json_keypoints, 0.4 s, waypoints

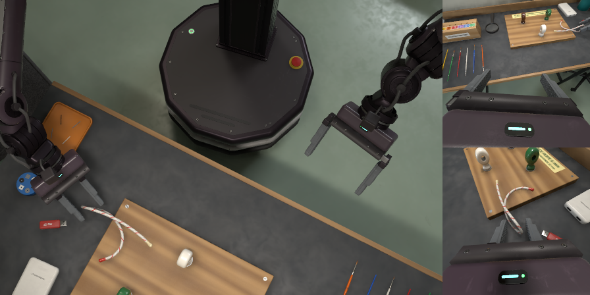R 644 -137 33, 39 64 -66, 86 -52 0, 41. L 437 325 169, 73 -25 -64, -39 -92 -9, 110. Camera 737 197 1259, -24 -8 -97, -31 95 -1
{"right": {"points": [596.7, -214.7, 111.8, 617.9, -121.6, 33.0, 669.7, -153.0, 33.2]}, "left": {"points": [349.2, 354.0, 246.2, 411.3, 264.9, 163.6, 461.7, 384.2, 175.1]}}

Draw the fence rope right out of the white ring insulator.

{"right": {"points": [593.5, -220.2, 122.2, 612.1, -125.3, 43.8, 669.1, -159.7, 43.9]}, "left": {"points": [349.2, 354.3, 246.0, 411.3, 265.3, 163.3, 461.7, 384.6, 175.0]}}
